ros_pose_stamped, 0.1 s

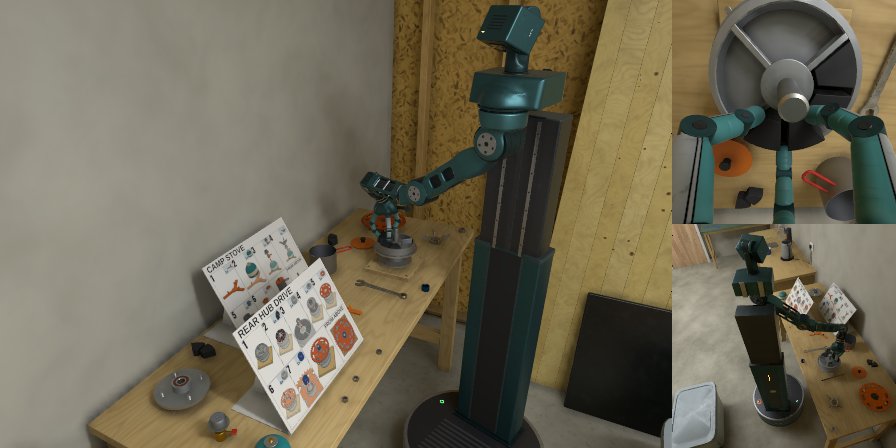R -49 -488 132, 3 7 -100, 98 -18 1, 47, tips 0 -31 152, 27 16 152, -29 17 151. Base. Camera 1323 612 996, -64 -64 -42, -70 71 -2
pose: {position: {x: -0.0486, y: -0.4875, z: 0.1317}, orientation: {x: -0.768, y: -0.639, z: -0.034, w: 0.020}}
gripper: {position: 0.0472}
thumb: {thumb_x: 0.0000, thumb_y: -0.0310, thumb_z: 0.1517}
index: {index_x: 0.0274, index_y: 0.0158, index_z: 0.1518}
middle: {middle_x: -0.0287, middle_y: 0.0166, middle_z: 0.1514}
base: {forward: 0.0000, left: 0.0000, turn_left: 0.000}

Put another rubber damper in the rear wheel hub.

pose: {position: {x: -0.0487, y: -0.4880, z: 0.1312}, orientation: {x: -0.767, y: -0.640, z: -0.035, w: 0.020}}
gripper: {position: 0.0491}
thumb: {thumb_x: 0.0000, thumb_y: -0.0329, thumb_z: 0.1517}
index: {index_x: 0.0283, index_y: 0.0168, index_z: 0.1518}
middle: {middle_x: -0.0296, middle_y: 0.0170, middle_z: 0.1514}
